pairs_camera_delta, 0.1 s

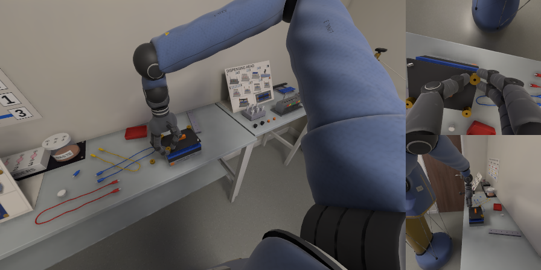R -150 54 650, 0 75 66, -79 40 -46, 13, tips 0 -18 177, 15 16 178, -15 17 178. Base. Camera 592, 0 -75 -66

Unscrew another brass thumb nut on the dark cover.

position x=-1 y=+0 z=+1 rotation rx=+0.4 ry=-17.6 rz=-15.6 grip=-13 thumb thumb_x=+0 thumb_y=+11 thumb_z=-4 index index_x=+0 index_y=-8 index_z=-3 middle middle_x=+0 middle_y=-9 middle_z=-3 | base forward=+0 left=+0 turn_left=+0.0
